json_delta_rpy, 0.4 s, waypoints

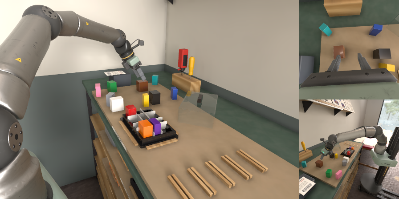R 707 329 114, 48 -16 -86, -31 -95 1, 54. Base. Camera 37 -386 401, 66 64 -39, 70 -71 1

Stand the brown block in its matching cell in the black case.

{"arm": {"position": {"x": 39.0, "y": 29.7, "z": -5.6}, "rotation": {"roll": -0.7, "pitch": -3.4, "yaw": 0.7}}, "base": {"forward": -0.2, "left": 0.1, "turn_left": 0.0}}
